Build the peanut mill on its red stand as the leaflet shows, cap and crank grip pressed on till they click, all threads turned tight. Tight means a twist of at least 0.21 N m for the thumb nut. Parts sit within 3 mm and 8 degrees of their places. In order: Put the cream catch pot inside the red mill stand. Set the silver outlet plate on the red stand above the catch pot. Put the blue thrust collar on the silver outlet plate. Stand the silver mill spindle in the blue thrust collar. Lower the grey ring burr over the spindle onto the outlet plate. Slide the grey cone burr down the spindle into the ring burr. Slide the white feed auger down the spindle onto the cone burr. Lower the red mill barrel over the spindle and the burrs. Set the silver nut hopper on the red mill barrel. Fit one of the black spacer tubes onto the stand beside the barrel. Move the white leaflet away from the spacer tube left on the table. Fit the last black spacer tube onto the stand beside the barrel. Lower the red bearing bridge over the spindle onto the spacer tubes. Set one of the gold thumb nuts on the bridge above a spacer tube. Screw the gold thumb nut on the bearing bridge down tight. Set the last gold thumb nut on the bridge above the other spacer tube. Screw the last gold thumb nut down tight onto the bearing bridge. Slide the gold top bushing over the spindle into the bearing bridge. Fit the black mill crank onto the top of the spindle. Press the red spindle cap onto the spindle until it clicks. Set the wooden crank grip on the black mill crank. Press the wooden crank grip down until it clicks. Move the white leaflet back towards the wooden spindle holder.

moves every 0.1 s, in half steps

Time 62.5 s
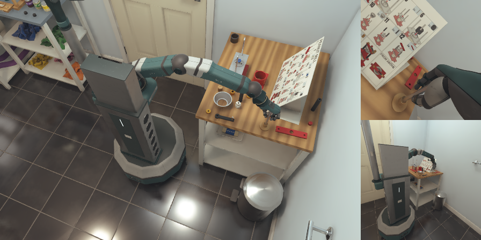C559 R599813439500600500594500465012t515533624i524559626m506560625e489747476

Ri500495500m500495500
Rt500505500i500494500m500495500
Rt500503500i500494500m500495500
Rt500500499i499499500m500495500
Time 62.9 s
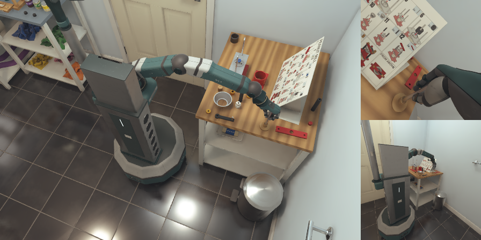C559 R599813439500600500594500465004t515535625i525555626m506554626e489747476

Rt500505498i499497498m500499499
Rt501510497i498496498m500499498
hold
Rt501508498
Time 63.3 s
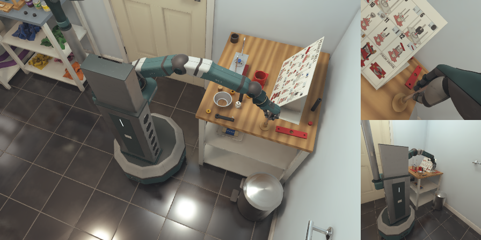C559 R599813439500600500594500465003t515538624i524556626m507554625e489747476

Ri499494498m500497499
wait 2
R500476500
R499450504
R498430523500498500500
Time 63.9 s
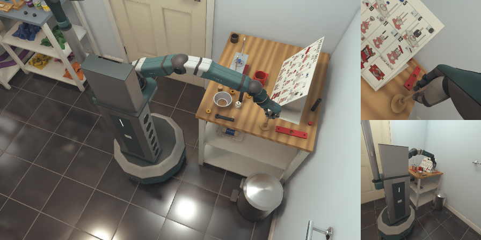C559 R600808439500600500594500465002t515538624i524555626m507554625e489746476

R497428549500494500500
R497438577500488500500t501508497
R498450596500486500500t501509497i498494498m499497498
R498460606500484500500t501509497
